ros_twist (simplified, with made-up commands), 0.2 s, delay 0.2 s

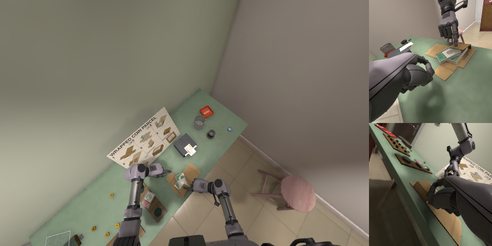R 159 -59 876, 8 33 -94, 21 92 34, 0, tips 33 78 94, 26 110 121, 5 40 64, -11 38 58, -27 36 55. L 258 151 904, -19 -14 -97, -33 94 -7, 0, tips 33 -78 94, 26 -110 121, 5 -41 64, -11 -37 59, -27 -36 55. Base. Camera 219 -6 1834, 40 -4 -91, -9 -100 0

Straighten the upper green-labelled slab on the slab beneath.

right_twist: {linear: {x: 0.000, y: 0.000, z: 0.000}, angular: {x: 0.00, y: 0.00, z: 0.00}}
right_gripper: {position: 0.000}
right_thumb: {thumb_x: 0.000, thumb_y: 0.000, thumb_z: 0.000}
right_index: {index_x: 0.000, index_y: 0.000, index_z: 0.000}
right_middle: {middle_x: 0.000, middle_y: 0.000, middle_z: 0.000}
right_ring: {ring_x: 0.000, ring_y: 0.000, ring_z: 0.000}
right_little: {little_x: 0.000, little_y: 0.000, little_z: 0.000}
left_twist: {linear: {x: -0.036, y: -0.152, z: 0.002}, angular: {x: -0.11, y: 0.69, z: 0.15}}
left_gripper: {position: 0.000}
left_thumb: {thumb_x: 0.000, thumb_y: 0.000, thumb_z: 0.000}
left_index: {index_x: 0.000, index_y: 0.000, index_z: 0.000}
left_middle: {middle_x: 0.000, middle_y: 0.000, middle_z: 0.000}
left_ring: {ring_x: 0.000, ring_y: 0.000, ring_z: 0.000}
left_little: {little_x: 0.000, little_y: 0.000, little_z: 0.000}
cmd_vel: {linear: {x: 0.000, y: 0.000}, angular: {z: 0.00}}
